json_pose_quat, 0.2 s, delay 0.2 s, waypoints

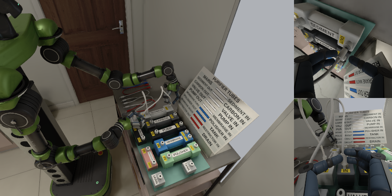R 557 -64 1001, 95 32 2, 32 -95 4, 3, tips 0 -8 124, 12 11 130, -12 13 131. L 747 56 961, -17 -58 -80, 84 33 -42, 26, tips 0 21 130, 12 -20 131, -12 -25 131. Base. Camera 508 -685 1757, 8 71 -70, 100 -10 1
{"right": {"position": [0.557, -0.064, 1.001], "rotation": [0.102, -0.688, -0.128, -0.707], "gripper": 0.003, "thumb": [0.000, -0.008, 0.124], "index": [0.012, 0.011, 0.130], "middle": [-0.012, 0.013, 0.131]}, "left": {"position": [0.747, 0.056, 0.961], "rotation": [0.081, 0.489, 0.812, -0.308], "gripper": 0.026, "thumb": [0.000, 0.021, 0.130], "index": [0.012, -0.020, 0.131], "middle": [-0.012, -0.025, 0.131]}, "base": [0.000, 0.000, 0.000]}

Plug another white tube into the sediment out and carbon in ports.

{"right": {"rotation": [0.106, -0.690, -0.132, -0.704], "gripper": 0.000, "thumb": [0.000, 0.009, 0.111], "index": [0.012, -0.007, 0.118], "middle": [-0.012, -0.007, 0.118]}, "left": {"position": [0.745, 0.065, 0.977], "rotation": [0.043, 0.515, 0.856, 0.021], "gripper": 0.025, "index": [0.012, -0.019, 0.131], "middle": [-0.012, -0.022, 0.131]}, "base": [0.000, 0.001, 0.000]}
